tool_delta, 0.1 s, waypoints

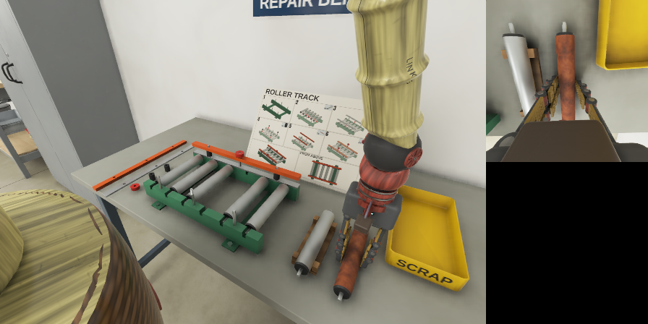R 242 468 350, 0 100 0, 83 0 -56, 38. Camera 498, -1 52 85, 100 3 0

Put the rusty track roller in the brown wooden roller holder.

R500500500500500500512
